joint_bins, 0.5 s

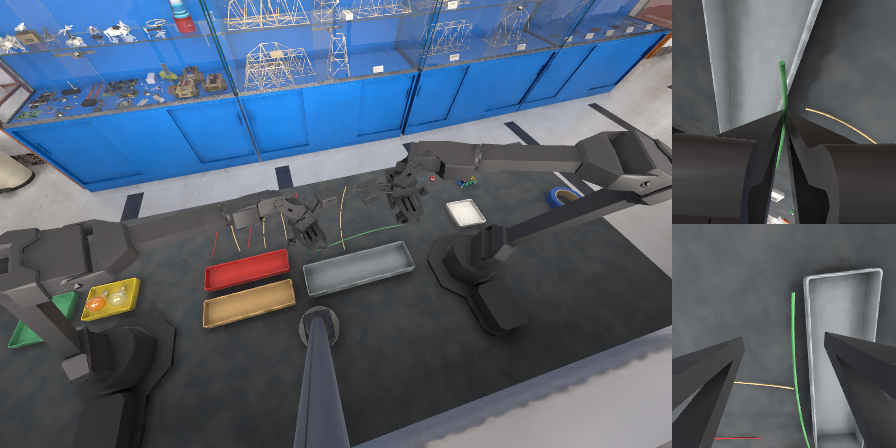R joints 55 -19 124 -1 76 -32, 205 -271 149, 0 -3 -100, -100 5 -1, 53. L joints 69 26 81 25 53 -17, 189 -64 104, -19 -45 -87, 93 19 -30, 1. Camera -93 -18 655, 52 -14 -84, -26 -96 0

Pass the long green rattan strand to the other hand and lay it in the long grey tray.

74 116 106 128 163 76 255 146 124 152 126 117 132 0
